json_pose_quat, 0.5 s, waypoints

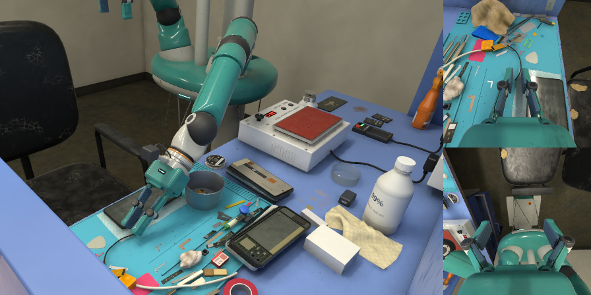R 499 83 1102, 0 0 -100, 0 -100 0, 96. L 773 514 813, 80 5 -59, 7 -100 0, 16. Camera 1037 916 1277, -67 -53 -52, -65 75 8
{"right": {"position": [0.499, 0.083, 1.102], "rotation": [0.000, -1.000, 0.000, 0.001], "gripper": 0.096}, "left": {"position": [0.773, 0.514, 0.813], "rotation": [0.015, -0.891, -0.030, -0.452], "gripper": 0.016}}

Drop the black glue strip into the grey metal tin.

{"left": {"position": [0.774, 0.515, 0.804], "rotation": [0.016, -0.891, -0.030, -0.453], "gripper": 0.014}}
